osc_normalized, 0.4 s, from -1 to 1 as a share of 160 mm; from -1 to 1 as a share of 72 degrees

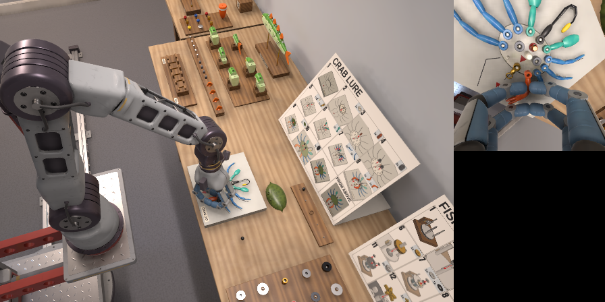R 687 -74 28, -1 -23 -97, 70 -70 16, 2, tips 19 -10 131, 18 8 131, -18 6 129, -18 -6 129. Camera 577 -514 929, 18 55 -82, 95 -30 1

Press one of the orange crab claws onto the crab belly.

[0.000, 0.001, -0.038, 0.000, 0.000, 0.000, 0.99, 0.000, 0.000, 0.000, 0.000, 0.000, 0.000, 0.000, 0.000, 0.000, 0.000, 0.000, 0.000]
